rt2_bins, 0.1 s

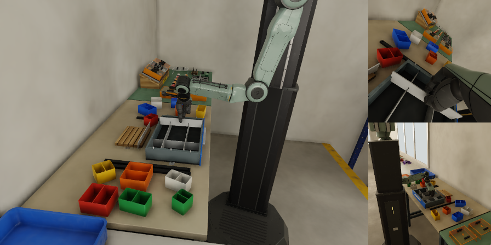R 78 -446 89, 6 0 -100, -98 -20 -5, 0, tips 19 48 148, 31 64 150, 8 65 149, -13 52 68. Base. Camera 1214 -26 653, -85 -30 -43, -35 94 4

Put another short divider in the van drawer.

0 129 129 127 128 128 128 255 128 128 128 128 128 128 128 128 128 128 128 128 128 128 128
